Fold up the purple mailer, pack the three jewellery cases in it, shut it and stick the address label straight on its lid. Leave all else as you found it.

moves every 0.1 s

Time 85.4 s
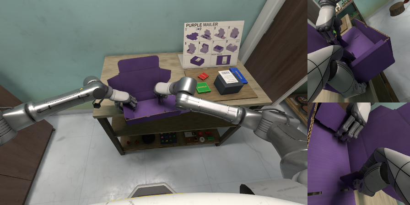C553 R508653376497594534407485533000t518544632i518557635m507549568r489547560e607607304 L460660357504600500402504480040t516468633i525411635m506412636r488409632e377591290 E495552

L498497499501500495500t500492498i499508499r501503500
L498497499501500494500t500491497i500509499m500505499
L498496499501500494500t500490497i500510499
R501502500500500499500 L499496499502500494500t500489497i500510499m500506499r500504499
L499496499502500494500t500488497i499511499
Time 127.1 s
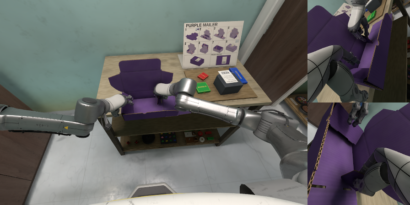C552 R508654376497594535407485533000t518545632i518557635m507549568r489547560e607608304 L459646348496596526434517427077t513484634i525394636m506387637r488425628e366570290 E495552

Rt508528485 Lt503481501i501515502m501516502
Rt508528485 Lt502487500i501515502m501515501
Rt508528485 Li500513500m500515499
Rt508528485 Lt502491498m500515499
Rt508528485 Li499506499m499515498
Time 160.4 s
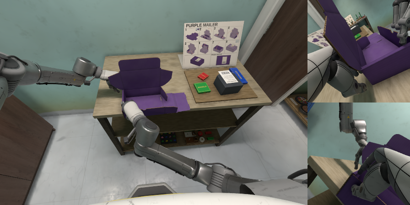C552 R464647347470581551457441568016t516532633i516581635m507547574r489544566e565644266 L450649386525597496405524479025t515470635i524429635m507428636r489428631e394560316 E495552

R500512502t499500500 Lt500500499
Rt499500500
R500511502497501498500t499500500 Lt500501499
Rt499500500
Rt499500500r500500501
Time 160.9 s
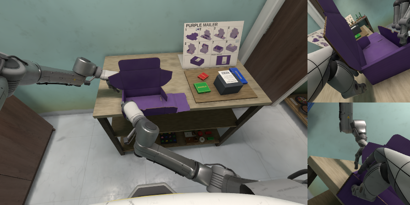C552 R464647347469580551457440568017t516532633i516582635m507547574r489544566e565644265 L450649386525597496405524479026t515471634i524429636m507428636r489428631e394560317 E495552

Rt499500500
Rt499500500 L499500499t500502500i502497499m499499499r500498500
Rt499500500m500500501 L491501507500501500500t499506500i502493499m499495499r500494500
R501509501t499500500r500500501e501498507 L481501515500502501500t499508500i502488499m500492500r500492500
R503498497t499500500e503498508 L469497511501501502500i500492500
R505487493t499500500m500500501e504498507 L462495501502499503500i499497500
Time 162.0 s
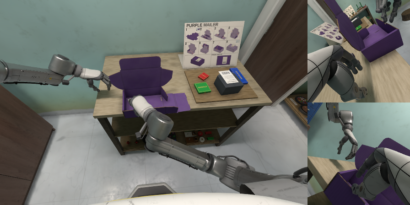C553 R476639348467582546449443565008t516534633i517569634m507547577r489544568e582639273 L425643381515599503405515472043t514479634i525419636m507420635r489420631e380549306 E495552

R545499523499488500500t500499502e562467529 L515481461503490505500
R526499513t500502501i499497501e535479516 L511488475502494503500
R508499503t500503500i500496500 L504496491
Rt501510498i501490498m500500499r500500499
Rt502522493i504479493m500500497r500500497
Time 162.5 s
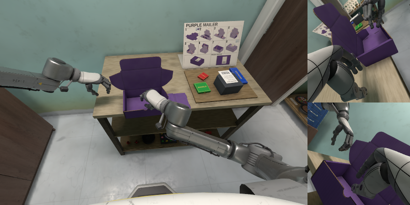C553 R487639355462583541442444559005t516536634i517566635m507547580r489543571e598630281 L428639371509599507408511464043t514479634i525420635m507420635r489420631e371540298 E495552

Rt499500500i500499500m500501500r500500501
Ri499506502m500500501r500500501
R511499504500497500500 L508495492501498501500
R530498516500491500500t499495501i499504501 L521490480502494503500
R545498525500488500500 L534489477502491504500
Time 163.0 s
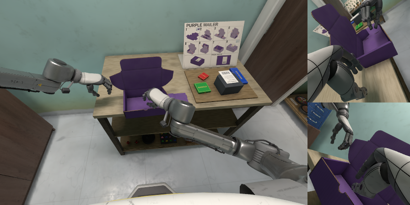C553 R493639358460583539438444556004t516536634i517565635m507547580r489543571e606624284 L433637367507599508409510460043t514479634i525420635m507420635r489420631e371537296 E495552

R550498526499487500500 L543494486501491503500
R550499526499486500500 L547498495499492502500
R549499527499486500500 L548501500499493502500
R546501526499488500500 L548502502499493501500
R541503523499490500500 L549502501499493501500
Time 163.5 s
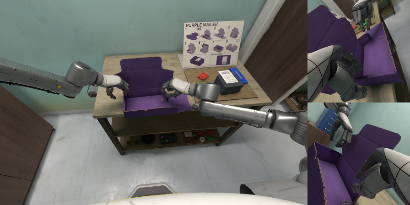C553 R515639371453583528427445541005t516535634i517566635m507547581r489543571e627593296 L454636364501600508415506447043t514479634i525420635m507420635r489420631e380534306 E495552

R530509518499492500500 L544504500500494501500
R516519511 L535511500500495501500
R504526506499498500500 L523519500500496500500
R498529504 L511526499
R497523503500500499500 L503531499
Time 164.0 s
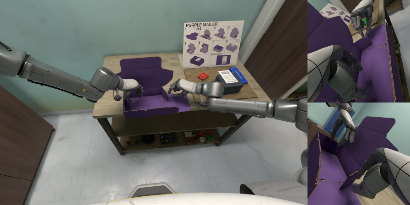C553 R525651378449583522424445534005t516535634i517566635m507547581r489543571e624587302 L473645365499600507421503439043t514479634i525420635m507420635r489420631e391542315 E495552

R498511500 L500534499
L499531498
L499524498
L499517499
L499516499
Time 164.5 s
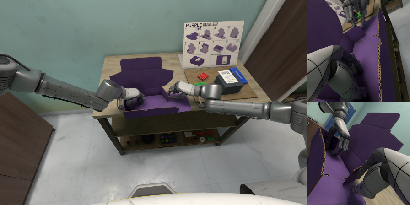C553 R526654379450584522424445534005t516535634i517566635m507547581r489543571e624589302 L473660366499600507421504439043t514479634i525420635m507420635r489420631e392557315 E495552

R499500499 L500513499
L499513498500500500500t500499501
hold
Lt500498501i500501500m500501500
Lt500494500i499504500m500502499
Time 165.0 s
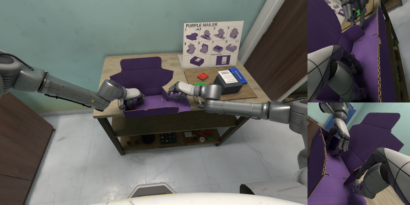C552 R525654379450584522424445534005t516535634i517566635m507547581r489543571e623590304 L473660367498600506421502439044t514480633i525420635m507420635r489420631e393557317 E495552

Lt501489499i499506499m500503499
Lt501489499
R498499501 Lt501490499
Lt500492500i500501500
Lt500495500i500499500m500499500
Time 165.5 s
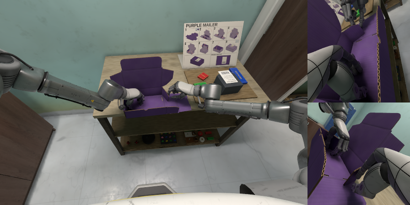C552 R525654380450584522424445534005t516535634i517566635m507547581r489543571e623590304 L473660367497600506421501439038t514478633i524425634m507423634r489420631e394556317 E495552

Lt500496501i500498501
Lt500498501i501497501m500498501
R498500499 Lt500499501i501496501
R493501493500502499500
R487501486499504498500 Lt500499501
R480501485498508496500 Lt500499501
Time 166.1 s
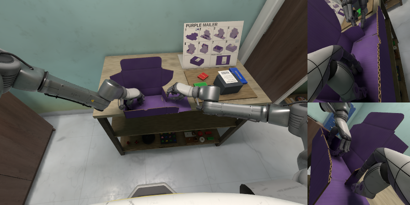C552 R522654377452585523424447537005t516535634i517566635m507547581r489543571e623593301 L473660367497600506421501439040t514479633i525424635m507421635r489420631e394556317 E495552

R475500489498511496500 Li500496501m500499500
R472499494498515496500 Lt500500501
R471498499497518496500e472546483
R473498504498519496500i500501500e466542488
R475499508499518497500e461539491
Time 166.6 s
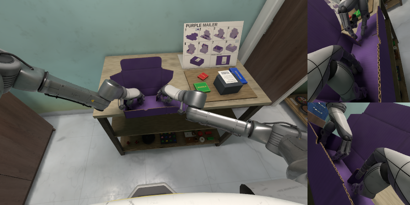C552 R509654375466589530434455560005t516535634i517565635m507547581r489543571e612614293 L473660367497600506421502439041t514479634i525423635m507420635r489420631e394556317 E495552

R479500510499516498500
R483500511500514499500
R489500507501509500500i499502500
R495500503i499502501
hold
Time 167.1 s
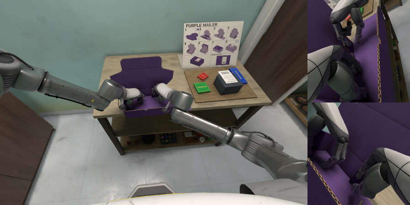C552 R502654379474590536447456572006t516535634i517566635m507547581r489543571e599625290 L474660367497600506421502439041t514479634i525423635m507420635r489420631e394556317 E495552

hold
Ri500501500
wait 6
R501500499
R510500494500492500500
R522501488500482500500
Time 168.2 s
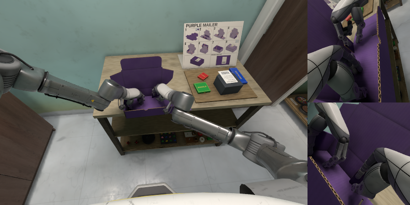C552 R504654377472590535444456570006t516535634i517567636m507547580r489543571e602623290 L474660367497600506421502439041t514479634i525423635m507420635r489420631e394556317 E495552

R530502488501478502500
R533501493502478504500
R534501500502480505500i499500500
R534499506502483505500i500499500
R530490508502488504500
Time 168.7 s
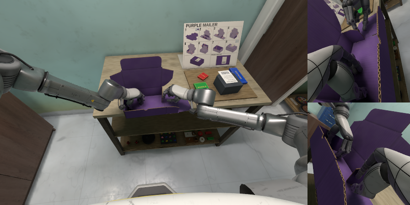C552 R520654375456586526425449542006t516535634i517567636m507547580r489543571e623598297 L473660367497600506421502439041t514479634i525423635m507420635r489420631e393556317 E495552

R525480508501492503500
R520473505500495502500
R517469501
R511475492499506501500
R505485482500513501500
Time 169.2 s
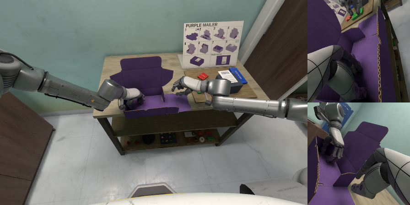C552 R530641375452584525426446539006t516535634i517566636m507547580r489543571e632583297 L473660367497600506421502439042t514479634i525423635m507420635r489420631e394556317 E495552

R501494472500519500500
R499499468500523500500
R500501467501526500500
R500502466501528500500e462573429
R499502466500528500500e452564433
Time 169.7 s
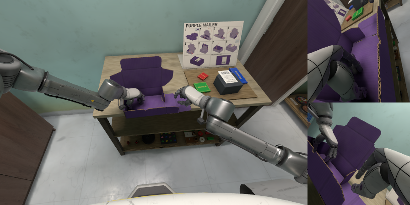C552 R531639359466584542448445566006t516535634i517566636m507547580r489543571e625618262 L473660367497600506421502439042t514479634i525423635m507420635r489420631e393556317 E495552

R498502466500528500500e441557436
R498504469501526499500
R498507473501523499500
R499516483500517499500
R499524495500509499500
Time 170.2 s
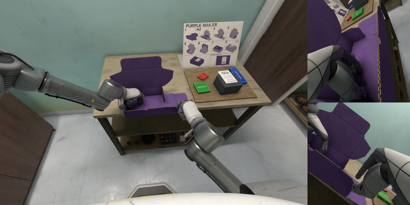C552 R532641345485583553479445581006t516535634i517566636m507547580r489543571e596640233 L473660367497600506421502439041t514479634i525423635m507420635r489420631e394556318 E495552

R499520501
R499509501499501500500
hold
hold
R499513504
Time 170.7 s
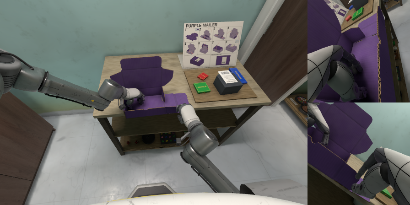C552 R532648345489584553483446582006t516535634i517566636m507547580r489543571e592641230 L473660367497600506421502439041t514479634i525423635m507420635r489420631e394556318 E495552

R499524509500499500500
R498517517498494499500e515497522
R498505523495489498500e537488546
R498500525492484497500
R497498524490480497500i500501500
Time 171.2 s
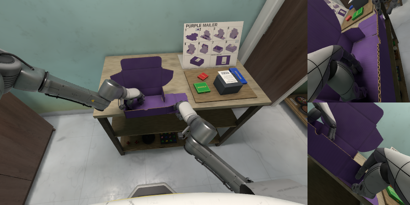C552 R530655354484588546468452582005t516535634i517565636m507547580r489543571e603637246 L473660367497600506421502439041t514479634i525423635m507420635r489420631e394557318 E495552

R494497522490478496500
R491498520492477496500
R488500517495476497500
R486501513497476499500i499503500
R485502510499476501500
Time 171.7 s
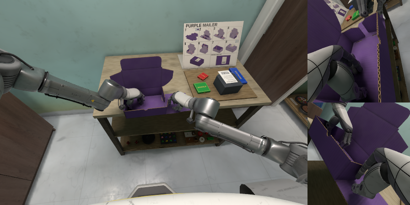C552 R524655363474593526433463565005t516535634i517565635m507547580r489543571e622613279 L473660367497600506421502439042t514479634i525423635m507420635r489420631e394556317 E495552

R485503508501476503500
R483505505502477506500
R481505501503477507500
R481504497502477506500
R482502493501479504500
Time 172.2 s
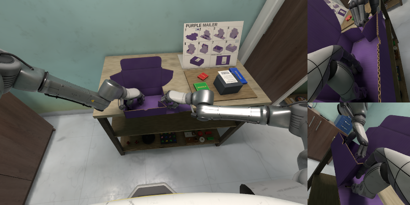C552 R514658364457589516416454529006t516535634i517567635m507547580r489543571e622588306 L473660367497600506421502439042t514479634i525423635m507420635r489420631e393556317 E495552

R485500490500485501500
R486499486499490500500
R491500489
hold
Ri500500501
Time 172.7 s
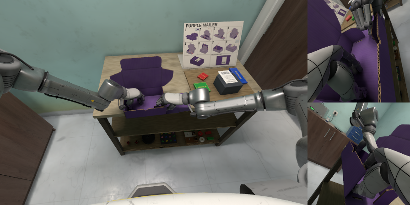C552 R509658359453588509413453516006t516535634i517567635m507547580r489543571e617579315 L473660367497600506421502439042t514479634i525423635m507420635r489420631e394556317 E495552

Ri500499500
R499500500
hold
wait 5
R501500501
R507500508500504499500
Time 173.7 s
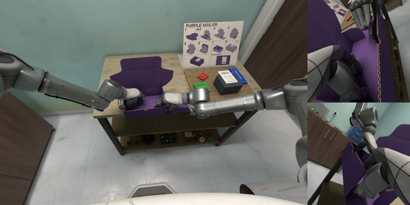C552 R509658359453588508413453516006t516535634i517566635m507547580r489543571e617578315 L473660367497600506421502439042t514479634i525423635m507420635r489420631e394556317 E495552

R514500515500510499500
R516499512500514499500
R516498507499517498500
R516496504498518496500
R517495501498518494500
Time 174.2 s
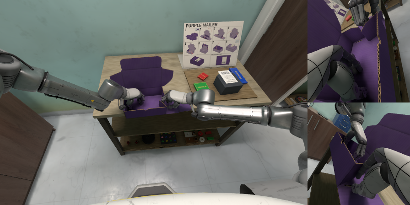C552 R517657364461590517418457539006t516535634i517566635m507547580r489543571e624594299 L473660367497600506421502439042t514479634i525423635m507420635r489420631e393556317 E495552

R516495499498518494500
R515496497498518495500e498534465
R515496494499519497500e495533465
R515496491500519498500e493533462
R518493487501518499500e494529458
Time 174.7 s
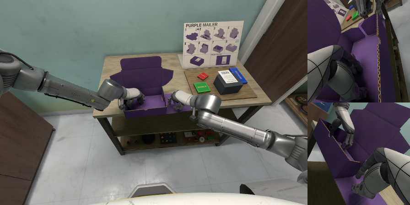C552 R527654362474594524433465566006t516535634i517566635m507547580r489543571e624612278 L473660367497600506421502439042t514479634i525423635m507420635r489420631e394556317 E495552

R522490483502516501500
R527487479503515502500
R531484476504514502500
R532483475505513502500
R530484477505512502500
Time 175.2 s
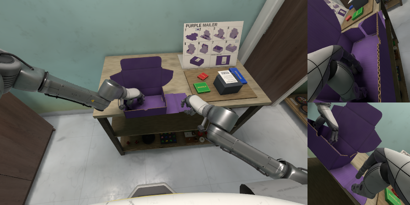C552 R542647351479591536455458579006t516535634i517566635m507547580r489543571e626620252 L473660367497600506421502439042t514479634i525423635m507420635r489420631e394556317 E495552

R518490486503508501500
hold
hold
R500500501
hold
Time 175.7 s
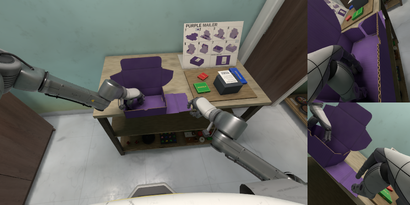C552 R547644348480590539461456581006t516535634i517566635m507547580r489543571e626621244 L473660367497600506421502439042t514479634i525423635m507420635r489420631e394556317 E495552

Rt499496501i500507502m500500504r500500501
Rt497482503i499522503m499502520r500498514
Rt494467502i505534502m498523545r498511542
Rt494462498i507532499m496557549r498542557
Rt496472496i507525497m500555533r498568544
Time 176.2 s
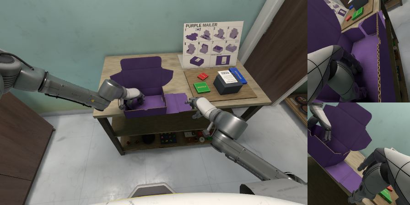C552 R547644348481590539461456581048t512511637i518594639m505556615r489545600e626621244 L473660367497600506421502439042t514479634i525423635m507420635r489420631e394556317 E495552

Ri505513497m502537510r500559519
Rm503520500r502527502
Ri501503499r502511498
R500502498502501500500m500507500 L499512498
R505512485510505504500r500505499 L501505498e498509498
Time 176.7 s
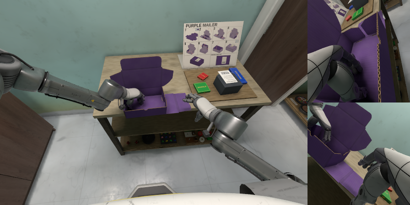C552 R547644347481589541461455581104t509490633i525610635m507613635r489612632e625622242 L473660367497600506421502439042t514479634i525423635m507420635r489420631e394556317 E495552

R511524473518509508500 L503499497e497502498
R512533473522510510500 L508496497t500499500e501506500
R510539479523510511500 L512496498i500499500
R508544485523509511500 L508501499
R506543489521508510500 L504507500
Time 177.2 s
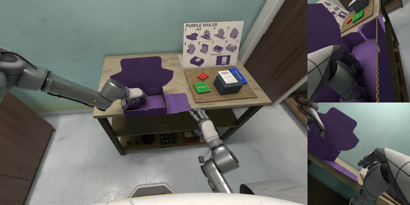C552 R553661338475563574485422561104t509490633i525609636m506612635r488613631e576638202 L478659366499600507421503439043t514479634i525420636m507420635r489420631e396557318 E495552

R503527494513506507500 L501510501
L500513500
L500513499t500498500
Lt500497501
L499513499
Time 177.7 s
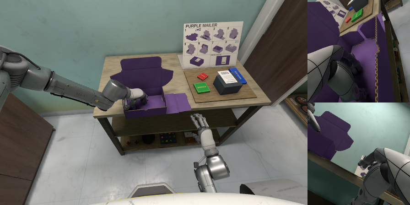C552 R554667337476552582493415552104t509490633i525609636m506612635r488613631e562640203 L478661367498600506421502439045t513482634i525420635m507420635r489420631e397557320 E495552

Lt501495501
hold
hold
R500501501 Lt501495500
hold
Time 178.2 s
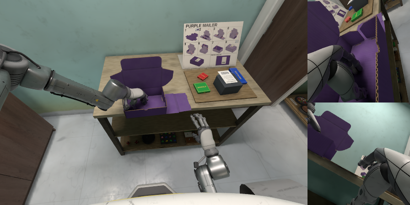C552 R554668337476552582493415552104t509490633i525609636m506612635r488613631e562640203 L478660367497600506421501439045t513481634i525420635m507420635r489420631e398556320 E495552

R500501501 Lt501494500
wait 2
Lt501493501
R499506503502500500500
R497518507506500500500
R495526510508501500500 Lt501493500
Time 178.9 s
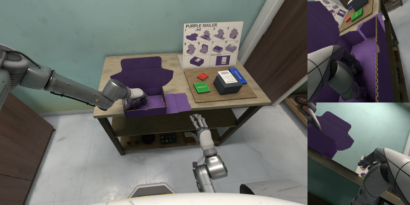C552 R554671339476548584493413548104t509490633i525609636m506612635r488613631e560641206 L478660367497600506421501439043t514479635i525420635m507420635r489420631e398556320 E495552

R495528511508501501500e496509525
R495528512509500501500e502509528
R496528512508500500500e505509530 Lt501493499
R496522513506501500500e506507528
R497511516503500500500
